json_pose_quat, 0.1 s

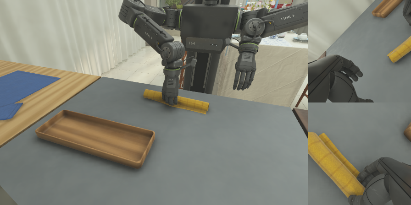R 507 -64 23, -51 3 -86, 86 7 -50, 21, tips 13 22 105, 17 56 106, 3 55 105, -11 52 103, -23 52 92. L 453 158 103, 0 0 -100, -100 5 0, 46, tips 12 -10 104, 18 -69 105, 3 -69 106, -11 -69 102, -23 -70 92. Base. Camera 1111 38 403, -79 -26 -55, -31 95 0
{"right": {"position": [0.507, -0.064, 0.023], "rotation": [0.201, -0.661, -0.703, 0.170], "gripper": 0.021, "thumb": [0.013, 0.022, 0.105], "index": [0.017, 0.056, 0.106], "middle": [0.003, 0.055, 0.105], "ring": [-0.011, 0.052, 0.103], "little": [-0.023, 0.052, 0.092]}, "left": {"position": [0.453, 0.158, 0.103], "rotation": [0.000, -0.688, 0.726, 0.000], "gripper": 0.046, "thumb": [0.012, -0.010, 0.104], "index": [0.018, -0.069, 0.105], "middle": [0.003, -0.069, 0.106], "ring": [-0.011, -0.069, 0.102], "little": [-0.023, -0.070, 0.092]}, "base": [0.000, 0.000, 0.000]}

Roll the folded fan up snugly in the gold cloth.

{"right": {"position": [0.504, -0.064, 0.023], "rotation": [0.257, -0.642, -0.690, 0.214], "gripper": 0.006, "thumb": [0.013, 0.031, 0.102], "index": [0.017, 0.050, 0.104], "middle": [0.003, 0.053, 0.104], "ring": [-0.010, 0.050, 0.102], "little": [-0.023, 0.051, 0.092]}, "left": {"thumb": [0.013, -0.010, 0.104]}}
